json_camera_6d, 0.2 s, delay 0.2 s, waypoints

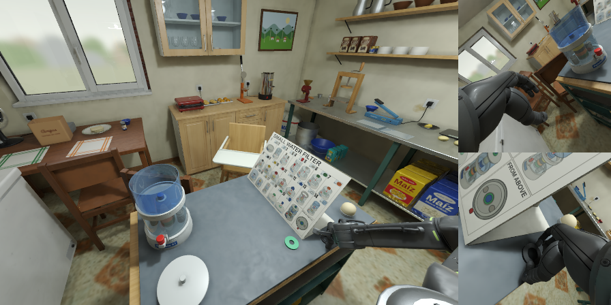R 388 346 672, 0 85 53, 48 -47 74, 22, tips 14 16 91, 14 62 92, 5 38 53, -8 35 48, -18 34 43. L -492 275 321, -1 64 77, 2 77 -64, 40, tips 12 -13 104, 20 -66 105, 5 -65 105, -9 -33 56, -18 -32 50. Base. Head -26 32. Camera 665, 0 -85 -53
{"right": {"position": [0.388, 0.346, 0.672], "rotation": [-0.878, -0.253, 0.407, 0.479, -0.466, 0.744], "gripper": 0.022, "thumb": [0.014, 0.016, 0.091], "index": [0.014, 0.062, 0.092], "middle": [0.005, 0.038, 0.053], "ring": [-0.008, 0.035, 0.048], "little": [-0.018, 0.034, 0.043]}, "left": {"position": [-0.492, 0.275, 0.321], "rotation": [1.000, -0.010, 0.025, 0.024, 0.767, -0.642], "gripper": 0.040, "thumb": [0.012, -0.013, 0.104], "index": [0.020, -0.066, 0.105], "middle": [0.005, -0.065, 0.105], "ring": [-0.009, -0.033, 0.056], "little": [-0.018, -0.032, 0.050]}, "base": [0.000, 0.000, 0.000], "head": [-0.452, 0.559]}

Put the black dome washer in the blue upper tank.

{"right": {"position": [0.388, 0.329, 0.662], "rotation": [-0.876, -0.256, 0.408, 0.481, -0.466, 0.742], "gripper": 0.008, "thumb": [0.014, 0.023, 0.089], "index": [0.015, 0.054, 0.089], "middle": [0.005, 0.038, 0.053], "ring": [-0.008, 0.035, 0.047], "little": [-0.018, 0.034, 0.043]}, "left": {"position": [-0.492, 0.275, 0.320], "rotation": [1.000, 0.000, 0.014, 0.009, 0.770, -0.639], "gripper": 0.039, "thumb": [0.013, -0.013, 0.104], "index": [0.020, -0.066, 0.105], "middle": [0.005, -0.066, 0.105], "ring": [-0.009, -0.033, 0.055], "little": [-0.018, -0.032, 0.050]}, "base": [0.000, 0.000, 0.000], "head": [-0.436, 0.561]}
